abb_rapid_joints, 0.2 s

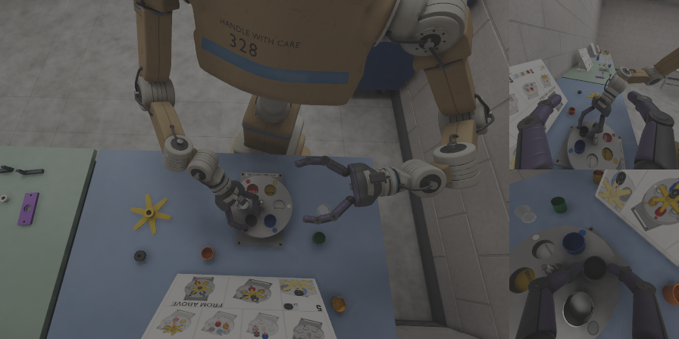R joints 30 9 -48 83 -46 -37 125, 404 46 864, 29 62 -73, 91 -41 0, 38, tips 0 -27 146, 0 28 147. L joints -2 45 4 127 -51 15 152, 349 158 1115, 38 -92 -12, -90 -40 17, 103, tips 0 60 146, 0 -59 147. Torso joints 586. Base. Camera 519 98 1630, -33 -11 -94, -30 95 0
T_ROB_R: MoveAbsJ [29.6,8.5,-47.8,82.5,-45.7,-37.4,125.0], vmax, fine, tool0;
T_ROB_R: g_MoveTo 38.3;
T_ROB_R: Set_thumb [0.0,-26.9,145.8];
T_ROB_R: Set_index [0.0,27.9,146.7];
T_ROB_L: MoveAbsJ [-2.2,45.1,4.1,127.2,-50.7,15.0,151.7], vmax, fine, tool0;
T_ROB_L: g_MoveTo 102.5;
T_ROB_L: Set_thumb [0.0,60.1,146.4];
T_ROB_L: Set_index [0.0,-59.1,146.9];
Set_torso [586.4];
Set_base [0.0,0.0,0.0];

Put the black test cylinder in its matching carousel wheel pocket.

T_ROB_R: MoveAbsJ [30.6,8.8,-46.8,85.0,-48.9,-38.8,128.3], vmax, fine, tool0;
T_ROB_R: g_MoveTo 69.5;
T_ROB_R: Set_thumb [0.0,-44.1,145.8];
T_ROB_R: Set_index [0.0,44.0,146.8];
T_ROB_L: MoveAbsJ [-5.1,46.0,6.3,125.9,-49.4,9.0,150.8], vmax, fine, tool0;
T_ROB_L: g_MoveTo 88.4;
T_ROB_L: Set_thumb [0.0,55.1,146.4];
T_ROB_L: Set_index [0.0,-47.9,146.9];
